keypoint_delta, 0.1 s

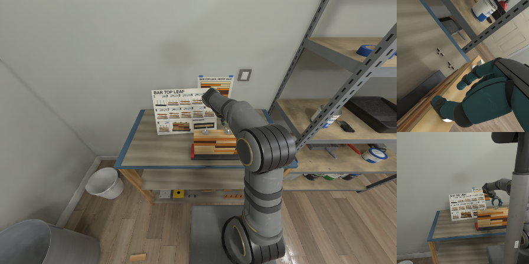R 155 478 482, 0 100 0, 99 0 14, 32, tips 36 22 100, 18 67 105, -1 66 104. Base. Head 0 47. Camera 712, 0 73 68, 100 0 0

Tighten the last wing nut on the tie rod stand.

R497496499501499474501499527t481491504i500500500m504500501 B500500500
